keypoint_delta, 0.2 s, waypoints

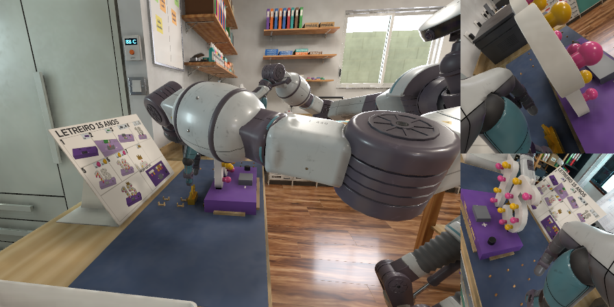R 109 136 1005, -2 100 0, -84 -1 -54, 14, tips 22 34 153, 23 82 155, 9 54 92. L -119 249 650, 0 100 0, -6 0 -100, 38, tips 21 -18 153, 22 -98 155, 9 -54 92. Base. Camera 354, 0 27 96, 100 0 0

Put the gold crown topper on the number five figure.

R500500500t500500501i500500500m500500500 L500526499500501496501500508t499504500i500496500m500500501 B500500500
